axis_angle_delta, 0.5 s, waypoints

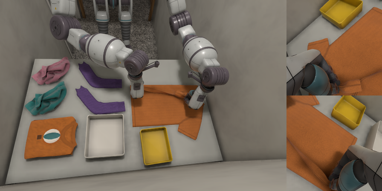R 630 86 41, -47 1 -88, 88 -5 -47, 0, tips 20 48 153, 29 63 155, 6 62 154. L 720 377 49, -46 9 -88, -87 18 47, 0, tips 21 -48 154, 31 -63 155, 6 -61 154. Base. Camera 1022 -30 822, -40 18 -90, 14 98 13

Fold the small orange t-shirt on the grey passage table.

right position: -0.1 0.0 -0.5; rotation: -0.68 0.73 0.06 0.1; thumb: 0.5 2.9 -1.2; index: -0.1 -2.0 -0.9; middle: 0.1 -0.7 -0.4
left position: -0.8 0.1 -0.7; thumb: 0.4 -3.0 -1.3; index: -0.2 2.1 -0.9; middle: 0.1 0.7 -0.4
